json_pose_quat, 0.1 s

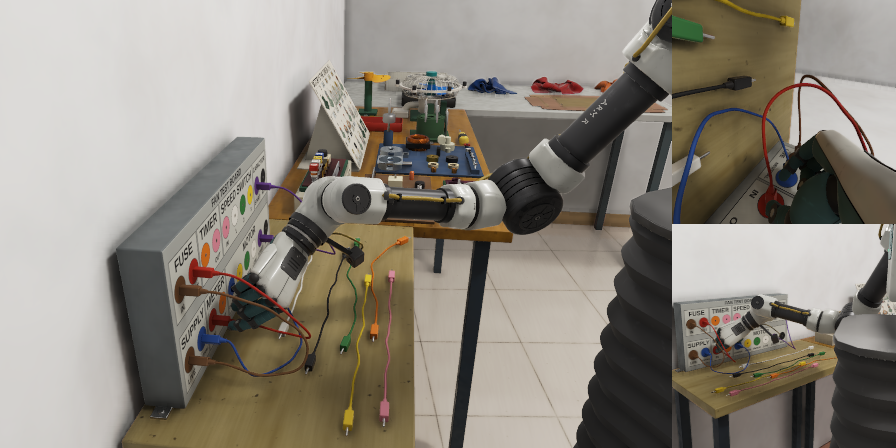R 610 -382 68, 70 -37 -60, 34 92 -17, 13, tips 16 27 124, 15 67 125, 6 43 67, -10 40 60, -22 39 54. Base. Camera 753 302 532, -37 -83 -42, -91 41 0
{"arm": {"position": [0.610, -0.382, 0.068], "rotation": [0.418, 0.120, 0.887, -0.154], "gripper": 0.013, "thumb": [0.016, 0.027, 0.124], "index": [0.015, 0.067, 0.125], "middle": [0.006, 0.043, 0.067], "ring": [-0.010, 0.040, 0.060], "little": [-0.022, 0.039, 0.054]}, "base": [0.000, 0.000, 0.000]}

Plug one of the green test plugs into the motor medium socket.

{"arm": {"position": [0.564, -0.367, 0.073], "rotation": [0.419, 0.155, 0.878, -0.173], "index": [0.015, 0.066, 0.125], "middle": [0.006, 0.045, 0.072], "ring": [-0.010, 0.040, 0.062], "little": [-0.021, 0.039, 0.056]}}
